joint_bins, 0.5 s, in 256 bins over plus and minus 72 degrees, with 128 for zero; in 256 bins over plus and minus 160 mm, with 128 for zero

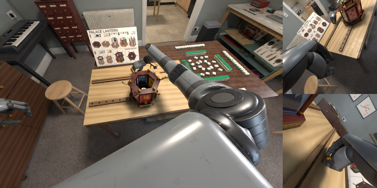R joints 46 34 -21 39 97 -72 -100, 680 -271 40, 25 22 -94, 13 96 26, 10, tips 16 33 123, 25 61 125, 6 60 124, -13 40 64. L joints 2 48 23 125 84 -98 -29, 452 348 265, 1 0 -100, -57 82 -1, 20, tips 16 -29 123, 25 -65 124, 6 -65 125, -13 -40 66. Torso joints 646. Base. Head -27 58. Camera 112 -32 647, 47 -25 -84, -46 -89 0

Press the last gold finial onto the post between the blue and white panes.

124 133 129 142 128 127 137 0 128 128 128 127 127 128 128 128 128 128 128 124 128 128 128 128 128 128 128 52 128 128 128 128 128 128 128 128 128 128 128 128 128 128 128 128 128 128
